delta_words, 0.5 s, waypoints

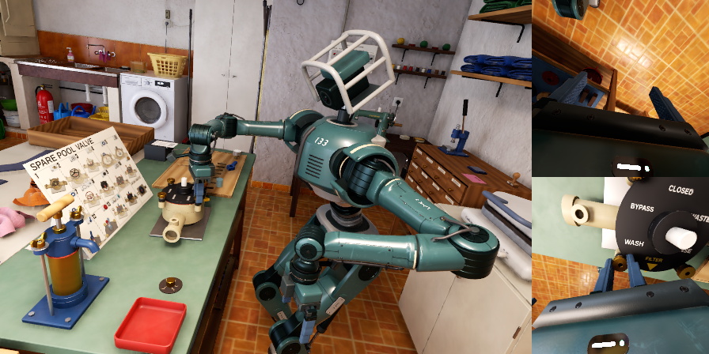R -162 484 933, 0 100 0, -39 0 92, 23. L 141 584 572, 0 100 0, 27 0 -96, 110. Base. Camera 1437, 5 38 92, 99 -12 0

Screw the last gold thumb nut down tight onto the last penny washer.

R down 1 cw 66 close 9 L right 0 B500500500
